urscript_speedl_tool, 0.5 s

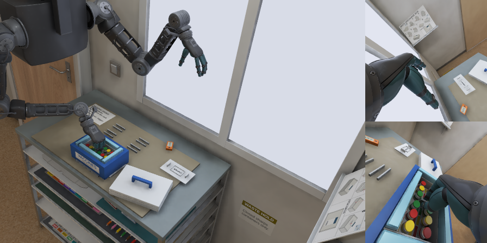R -293 1187 1277, 4 100 -3, 75 -4 -66, 0, tips 16 39 124, 17 53 126, 6 45 62, -10 43 56. L 115 745 1380, 0 100 0, -77 0 63, 96, tips 15 12 123, 21 -106 124, 4 -106 125, -13 -107 122. Base. Camera 1270, 6 60 79, 99 -11 0

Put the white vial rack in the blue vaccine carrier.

speedl(in_tool([-0.001, -0.002, 0.010, 0.00, 0.00, 0.00]), a=5) # right
rq_move(255) # right
set_thumb([0.000, 0.000, 0.000]) # right
set_index([0.000, 0.000, 0.000]) # right
set_middle([0.000, 0.000, 0.000]) # right
set_ring([0.000, 0.000, 0.000]) # right
speedl(in_tool([0.000, 0.000, 0.000, 0.00, 0.00, 0.00]), a=5) # left
rq_move(0) # left
set_thumb([0.000, 0.000, 0.000]) # left
set_index([0.000, 0.000, 0.000]) # left
set_middle([0.000, 0.000, 0.000]) # left
set_ring([0.000, 0.000, 0.000]) # left
set_base([0.000, 0.000, 0.000])
